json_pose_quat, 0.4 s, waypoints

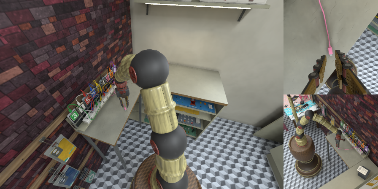R 588 -58 70, 1 0 -100, -28 -96 0, 22. Base. Camera 43 146 766, 58 -39 -72, -56 -83 0
{"arm": {"position": [0.588, -0.058, 0.070], "rotation": [0.002, 0.990, -0.140, 0.005], "gripper": 0.022}, "base": [0.000, 0.000, 0.000]}

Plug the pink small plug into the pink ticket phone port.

{"arm": {"position": [0.608, -0.061, 0.018], "rotation": [0.002, 0.990, -0.140, 0.006], "gripper": 0.019}}
